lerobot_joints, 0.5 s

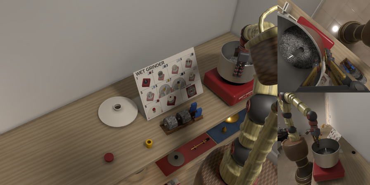R joints 59 8 30 86 -1 53 -85, 330 -505 226, 1 -4 -100, -44 90 -4, 5. Torso joints 280. Base. Camera -80 771 1360, 46 -51 -73, -75 -67 -1
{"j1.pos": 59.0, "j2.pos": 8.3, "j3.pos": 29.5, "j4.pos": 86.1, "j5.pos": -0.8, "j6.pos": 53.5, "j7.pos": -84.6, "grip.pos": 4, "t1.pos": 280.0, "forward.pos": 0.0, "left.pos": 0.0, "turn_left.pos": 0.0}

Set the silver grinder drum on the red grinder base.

{"j1.pos": 58.8, "j2.pos": 5.7, "j3.pos": 30.8, "j4.pos": 88.6, "j5.pos": -1.6, "j6.pos": 48.5, "j7.pos": -83.9, "grip.pos": 0, "t1.pos": 280.4, "forward.pos": 0.0, "left.pos": 0.0, "turn_left.pos": 0.0}
